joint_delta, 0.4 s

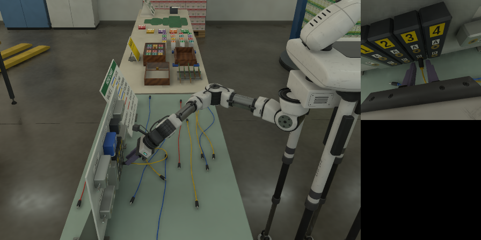R joints 39 91 -92 95 50 -64 66, 935 77 113, 72 1 -69, 1 -100 -1, 25. Torso joints 613. Base. Camera 763 1075 939, -4 -85 -53, -100 4 1

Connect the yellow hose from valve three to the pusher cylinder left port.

R572549561550672530315500 T499 B500500500
